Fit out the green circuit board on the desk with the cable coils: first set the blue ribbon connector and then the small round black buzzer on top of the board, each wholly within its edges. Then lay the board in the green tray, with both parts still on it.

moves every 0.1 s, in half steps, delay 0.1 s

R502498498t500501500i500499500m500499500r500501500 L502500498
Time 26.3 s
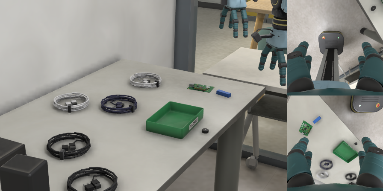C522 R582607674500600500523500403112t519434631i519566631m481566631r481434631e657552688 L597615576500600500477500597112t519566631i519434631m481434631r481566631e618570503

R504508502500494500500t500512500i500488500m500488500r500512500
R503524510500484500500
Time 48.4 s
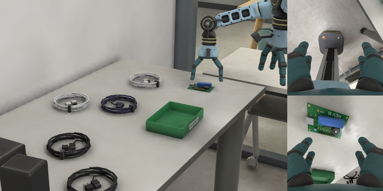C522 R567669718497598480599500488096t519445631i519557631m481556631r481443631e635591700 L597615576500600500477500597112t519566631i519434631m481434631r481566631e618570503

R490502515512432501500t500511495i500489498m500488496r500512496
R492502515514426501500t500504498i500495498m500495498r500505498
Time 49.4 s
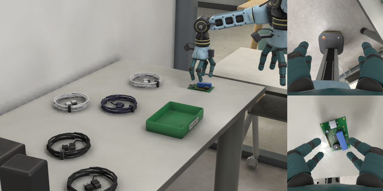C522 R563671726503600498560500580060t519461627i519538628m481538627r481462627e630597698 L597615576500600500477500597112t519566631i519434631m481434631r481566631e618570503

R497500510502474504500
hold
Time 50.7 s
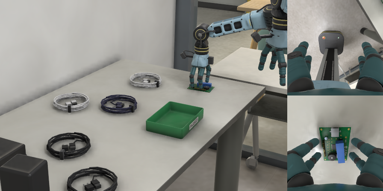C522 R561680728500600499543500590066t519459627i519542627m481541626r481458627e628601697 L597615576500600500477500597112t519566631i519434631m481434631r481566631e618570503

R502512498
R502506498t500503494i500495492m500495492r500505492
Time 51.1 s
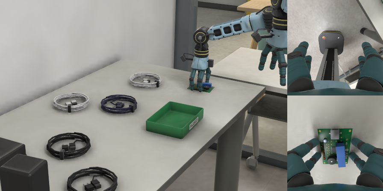C522 R561683728500600500543500590065t519459626i519541625m481540625r481459626e627603696 L597615576500600500477500597112t519566631i519434631m481434631r481566631e618570503

R502506498t500511497i500483496m500483496r500517496
R502510498t500512496i500481494m500482494r500519494
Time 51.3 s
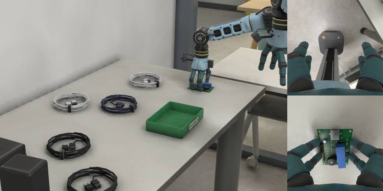C522 R561683728500600500543500590059t519463624i519538624m481537624r481462625e627603696 L597615576500600500477500597112t519566631i519434631m481434631r481566631e618570503

Rt500508497i500486495
Rt500507498
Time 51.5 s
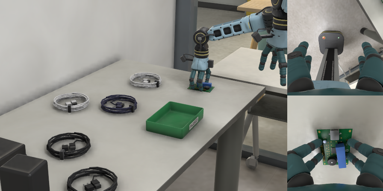C522 R561684728500600500543500590051t519466623i519533623m481534623r481464623e626603696 L597615576500600500477500597112t519566631i519434631m481434631r481566631e618570503

Ri500487497
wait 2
R502496498
R501484494
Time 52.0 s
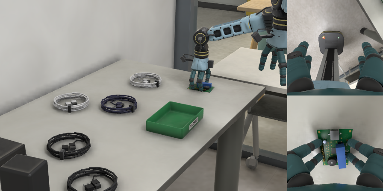C522 R561684728500600500543500590051t519466622i519533623m481534623r481464623e626604696 L597615576500600500477500597112t519566631i519434631m481434631r481566631e618570503

R497468486
R493452471
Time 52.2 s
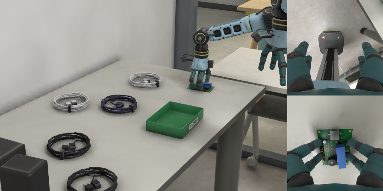C522 R561683728500600500543500590051t519466622i519533623m481534623r481465623e627603696 L597615576500600500477500597112t519566631i519434631m481434631r481566631e618570504

R487444452
R481446432
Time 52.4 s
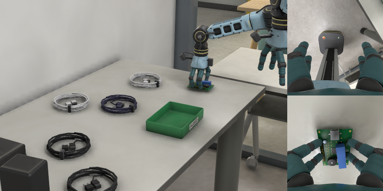C522 R560680726500600500543500590051t519466622i519533623m481534623r481465623e628601697 L597615577500600500477500597112t519566631i519434631m481434631r481566631e618570503

R472456415
R467464404
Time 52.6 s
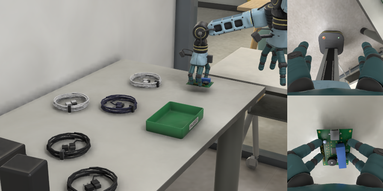C522 R559675721500600500543500590051t519466622i519533623m481534623r481465623e629599698 L597615576500600500477500597112t519566631i519434631m481434631r481566631e618570503

R464470398500502500500
R464474394
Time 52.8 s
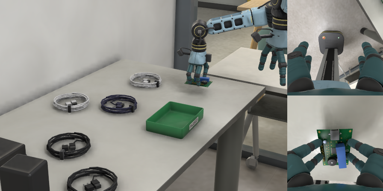C522 R556672713500600500543500590051t519466622i519533623m481534623r481465623e629598698 L597615576500600500477500597112t519566631i519434631m481434631r481566631e618570503

R465480392
R465484390498502500500
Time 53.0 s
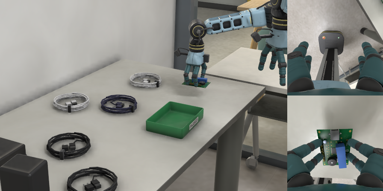C522 R553670704500600501543499590051t519466622i519533623m481534623r481465623e628599697 L597615576500600500477500597112t519566631i519434631m481434631r481566631e618570503

R463486390
R463488390
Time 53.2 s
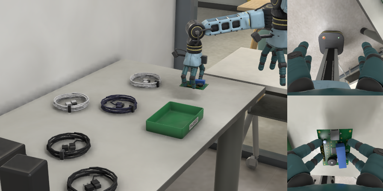C522 R549669695500600501544500590051t519466622i519533623m481534623r481465623e625601696 L597615576500600500477500597112t519566631i519434631m481434631r481566631e618570503

R463492392500502500500
R465494390
